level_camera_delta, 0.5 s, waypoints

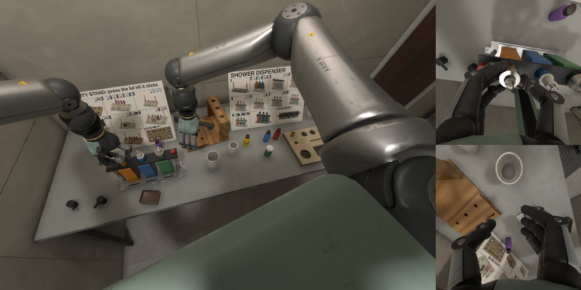R -102 576 426, 0 100 0, -24 0 -97, 44, tips 0 -32 145, 23 30 147, 0 30 147, -23 30 147. L -374 565 329, 0 100 0, 95 0 32, 34, tips 0 29 144, 23 -9 147, 0 -22 146, -23 -10 146. Base. Head -26 55. Camera 744, 0 82 57, 100 0 0

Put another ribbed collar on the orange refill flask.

R500500500500500500499t500500500i500500500m500500500r500501500 L501500499500598500485t500499500i500503499m500503500r500500500 B500500500
